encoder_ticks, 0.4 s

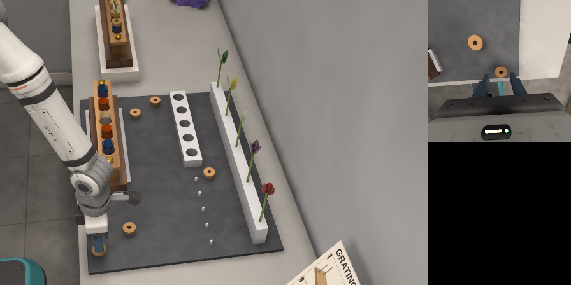R joints 30 34 118 1 28 -30, 464 -229 69, 0 0 -100, 0 -100 0, 45. Torso joints 562. Base. Camera 481 -999 1154, 21 68 -70, 98 -20 9
2385,2440,3386,2054,2367,1705,45,562,0,0,2048

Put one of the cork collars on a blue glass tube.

2387,2451,3384,2046,2356,1709,45,562,0,0,2048
